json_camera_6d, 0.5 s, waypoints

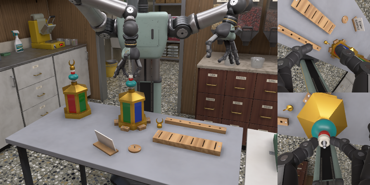R -40 -92 1272, 0 93 36, -99 -6 16, 17, tips 0 -18 144, 23 81 144, 0 17 146, -23 79 145. L 335 -157 1077, -36 93 12, -91 -32 -27, 40, tips 0 30 145, 23 -103 129, 0 -28 147, -23 -102 129. Base. Camera 1489, -2 -93 -36
{"right": {"position": [-0.040, -0.092, 1.272], "rotation": [-0.168, 0.358, -0.919, -0.986, -0.061, 0.157], "gripper": 0.017, "thumb": [0.000, -0.018, 0.144], "index": [0.023, 0.081, 0.144], "middle": [0.000, 0.017, 0.146], "ring": [-0.023, 0.079, 0.145]}, "left": {"position": [0.335, -0.157, 1.077], "rotation": [0.210, 0.205, -0.956, -0.910, -0.317, -0.268], "gripper": 0.040, "thumb": [0.000, 0.030, 0.145], "index": [0.023, -0.103, 0.129], "middle": [0.000, -0.028, 0.147], "ring": [-0.023, -0.102, 0.129]}, "base": [0.000, 0.000, 0.000]}

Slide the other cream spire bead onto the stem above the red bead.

{"right": {"position": [-0.039, -0.092, 1.272], "rotation": [-0.168, 0.358, -0.919, -0.986, -0.060, 0.157], "gripper": 0.018, "thumb": [0.000, -0.019, 0.144], "index": [0.023, 0.080, 0.144], "middle": [0.000, 0.017, 0.145], "ring": [-0.023, 0.079, 0.145]}, "left": {"position": [0.297, -0.111, 1.114], "rotation": [0.105, 0.237, -0.966, -0.944, -0.283, -0.172], "gripper": 0.056, "thumb": [0.000, 0.038, 0.145], "index": [0.023, -0.102, 0.129], "middle": [0.000, -0.036, 0.147], "ring": [-0.023, -0.101, 0.130]}, "base": [0.000, 0.000, 0.000]}
